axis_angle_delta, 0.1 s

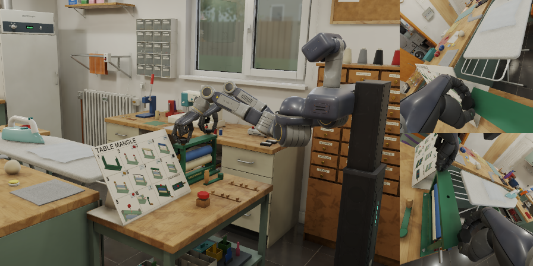R 676 -146 211, -1 0 -100, 62 78 -1, 25, tips 15 27 124, 23 68 125, 6 66 125, -10 40 62, -21 40 55. L 641 106 213, -1 0 -100, -62 -79 1, 24, tips 16 -27 124, 23 -66 124, 7 -67 124, -10 -40 58, -21 -40 53. Base. Camera -436 1483 644, 57 -79 -22, -81 -59 3

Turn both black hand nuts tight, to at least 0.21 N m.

right position: 0.0 0.0 0.0; rotation: -0.01 -0.01 -1.00 24.0; gripper: 1.0; thumb: 0.2 2.0 -0.6; index: -0.1 -1.0 -0.2; middle: 0.0 -1.0 -0.3; ring: 0.0 0.0 -0.3; little: 0.1 -0.1 -0.1
left position: 0.0 0.2 0.1; rotation: 0.00 0.00 -1.00 24.5; gripper: 1.0; thumb: 0.2 -2.6 -0.9; index: -0.1 1.0 -0.3; middle: -0.1 1.1 -0.4; ring: 0.0 0.0 0.0; little: 0.0 -0.1 -0.1
base: 0.0 0.0 0.0
